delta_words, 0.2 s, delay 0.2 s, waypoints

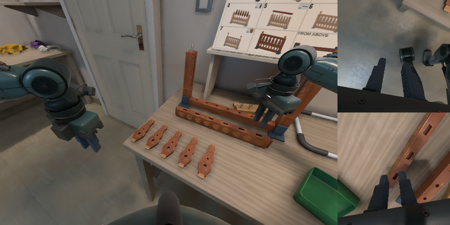R 320 320 334, 1 100 0, -24 0 97, 18. L -226 319 231, 0 100 -1, 95 -1 -32, 28. Base. Head 0 40. Camera 452, 0 64 77, 100 0 0

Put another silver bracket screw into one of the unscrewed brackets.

R right 0 tipaway 0 L down 1 B502506505
